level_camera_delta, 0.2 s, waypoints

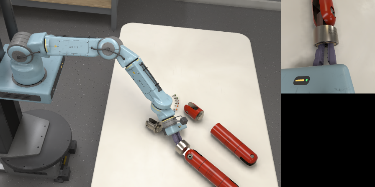R 244 1283 878, 42 49 -77, -68 -39 -62, 10. Base. Camera 1317, 5 74 67, 100 -6 0

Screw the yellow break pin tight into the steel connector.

R502501497506501492502 B500500500
